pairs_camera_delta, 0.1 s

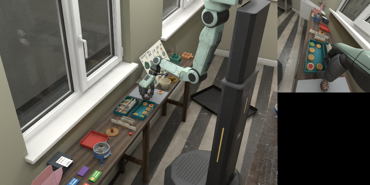R 62 32 2217, 5 86 50, -82 32 -48, 20, tips 20 29 148, 20 83 150, 8 52 90, -13 48 80. Camera 1321, -1 -83 -55

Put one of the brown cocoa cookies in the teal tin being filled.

position x=+5 y=-15 z=+24 rotation rx=+4.3 ry=+10.8 rz=+9.4 grip=+1 thumb thumb_x=+0 thumb_y=+0 thumb_z=+0 index index_x=+0 index_y=+0 index_z=+0 middle middle_x=+0 middle_y=+0 middle_z=+0 ring ring_x=+0 ring_y=+0 ring_z=+0
